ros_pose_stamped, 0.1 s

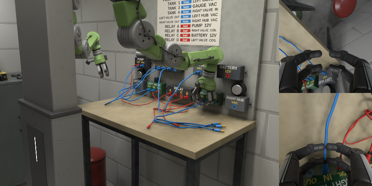R 597 -188 55, 4 21 -98, 1 98 21, 0, tips 18 -8 130, 18 8 131, -18 8 130, -18 -10 130. L 490 468 133, 22 -19 -96, 65 76 0, 14, tips 19 15 130, 18 -15 130, -18 -15 130, -18 15 130. Base. Camera -518 -888 395, 68 70 -21, 72 -70 0
right_pose: {position: {x: 0.5971, y: -0.1881, z: 0.0555}, orientation: {x: 0.005, y: 0.994, z: 0.105, w: 0.019}}
right_gripper: {position: 0.0000}
right_thumb: {thumb_x: 0.0183, thumb_y: -0.0078, thumb_z: 0.1304}
right_index: {index_x: 0.0184, index_y: 0.0077, index_z: 0.1310}
right_middle: {middle_x: -0.0184, middle_y: 0.0079, middle_z: 0.1301}
right_ring: {ring_x: -0.0184, ring_y: -0.0098, ring_z: 0.1300}
left_pose: {position: {x: 0.4903, y: 0.4683, z: 0.1329}, orientation: {x: 0.341, y: 0.928, z: -0.052, w: 0.138}}
left_gripper: {position: 0.0143}
left_thumb: {thumb_x: 0.0188, thumb_y: 0.0149, thumb_z: 0.1305}
left_index: {index_x: 0.0184, index_y: -0.0155, index_z: 0.1305}
left_middle: {middle_x: -0.0184, middle_y: -0.0147, middle_z: 0.1304}
left_ring: {ring_x: -0.0184, ring_y: 0.0153, ring_z: 0.1305}
base: {forward: 0.0000, left: 0.0000, turn_left: 0.000}

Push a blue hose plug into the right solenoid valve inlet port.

right_pose: {position: {x: 0.5985, y: -0.1887, z: 0.0576}, orientation: {x: 0.004, y: 0.994, z: 0.104, w: 0.020}}
right_thumb: {thumb_x: 0.0183, thumb_y: 0.0074, thumb_z: 0.1191}
right_index: {index_x: 0.0184, index_y: -0.0183, index_z: 0.1110}
right_middle: {middle_x: -0.0184, middle_y: -0.0142, middle_z: 0.1128}
right_ring: {ring_x: -0.0184, ring_y: 0.0132, ring_z: 0.1128}
left_pose: {position: {x: 0.4895, y: 0.4684, z: 0.1333}, orientation: {x: 0.341, y: 0.928, z: -0.052, w: 0.138}}
left_thumb: {thumb_x: 0.0188, thumb_y: 0.0148, thumb_z: 0.1305}
left_index: {index_x: 0.0184, index_y: -0.0154, index_z: 0.1305}
left_middle: {middle_x: -0.0184, middle_y: -0.0150, middle_z: 0.1306}
left_ring: {ring_x: -0.0184, ring_y: 0.0151, ring_z: 0.1303}
